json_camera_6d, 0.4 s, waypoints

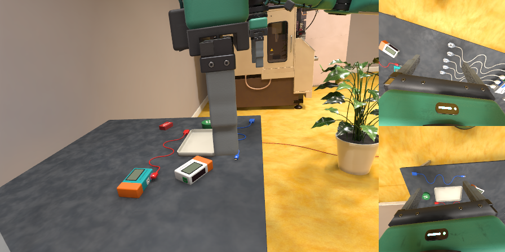R 212 -204 733, 12 93 35, -15 37 -92, 106. L 40 -9 258, 12 93 35, -15 37 -92, 110. Camera 367, -12 -93 -35
{"right": {"position": [0.212, -0.204, 0.733], "rotation": [0.981, -0.062, -0.184, -0.149, 0.366, -0.919], "gripper": 0.106}, "left": {"position": [0.040, -0.009, 0.258], "rotation": [0.981, -0.062, -0.185, -0.150, 0.366, -0.918], "gripper": 0.110}}

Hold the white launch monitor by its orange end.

{"right": {"position": [0.180, -0.157, 0.721], "rotation": [0.821, 0.035, -0.570, -0.542, 0.359, -0.760], "gripper": 0.098}, "left": {"position": [0.040, -0.009, 0.258], "rotation": [0.981, -0.061, -0.184, -0.149, 0.366, -0.918], "gripper": 0.110}}
